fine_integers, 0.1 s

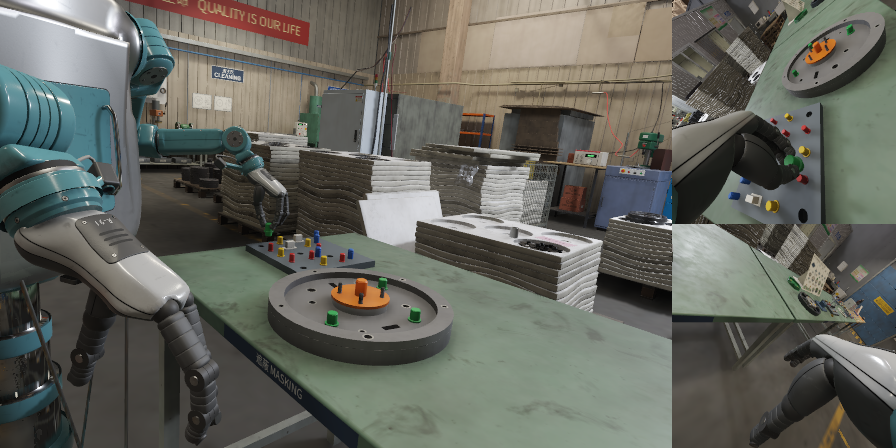R 473 -206 137, 0 0 -100, 100 0 0, 96, tips 15 -12 123, 21 106 124, 4 106 125. L 195 518 97, 0 0 -100, -99 -12 0, 10, tips 15 -33 124, 23 -59 126, 6 -57 125. Base. Camera 693 -434 342, -31 93 -21, 94 34 9
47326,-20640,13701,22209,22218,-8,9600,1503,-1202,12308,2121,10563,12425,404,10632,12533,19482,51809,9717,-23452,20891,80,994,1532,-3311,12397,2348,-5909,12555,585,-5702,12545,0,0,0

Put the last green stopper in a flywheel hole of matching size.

47355,-20626,13718,22209,22221,-4,9600,1500,-1198,12309,2123,10560,12426,403,10630,12534,23538,47707,9917,-21738,22664,78,0,1592,-4260,12136,2271,-5476,12413,569,-5277,12327,19,-2,-5
